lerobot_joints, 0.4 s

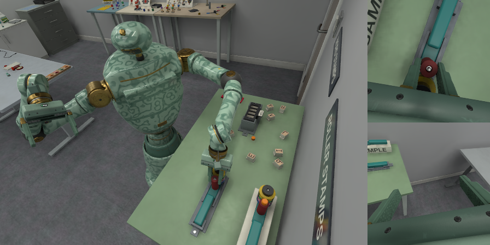R joints 12 76 61 138 -132 118 -33, 377 -403 385, 87 3 -49, 25 -88 40, 110. L joints 101 14 -96 67 -109 76 -20, 641 27 86, 23 -27 -94, -77 -63 -1, 29. Torso joints 270. Base. Camera 962 -195 805, -66 27 -70, 48 87 -12
{"right_j1.pos": 12.3, "right_j2.pos": 76.3, "right_j3.pos": 61.4, "right_j4.pos": 137.6, "right_j5.pos": -131.8, "right_j6.pos": 118.0, "right_j7.pos": -32.5, "right_grip.pos": 100, "left_j1.pos": 101.1, "left_j2.pos": 14.4, "left_j3.pos": -95.8, "left_j4.pos": 66.8, "left_j5.pos": -109.5, "left_j6.pos": 76.1, "left_j7.pos": -19.6, "left_grip.pos": 26, "t1.pos": 270.5, "forward.pos": 0.0, "left.pos": 0.0, "turn_left.pos": 0.0}

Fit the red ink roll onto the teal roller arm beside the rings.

{"right_j1.pos": 12.3, "right_j2.pos": 76.4, "right_j3.pos": 61.4, "right_j4.pos": 137.6, "right_j5.pos": -131.8, "right_j6.pos": 118.0, "right_j7.pos": -32.5, "right_grip.pos": 100, "left_j1.pos": 100.6, "left_j2.pos": 14.3, "left_j3.pos": -95.9, "left_j4.pos": 66.4, "left_j5.pos": -109.6, "left_j6.pos": 75.7, "left_j7.pos": -19.6, "left_grip.pos": 23, "t1.pos": 270.5, "forward.pos": 0.0, "left.pos": 0.0, "turn_left.pos": 0.0}
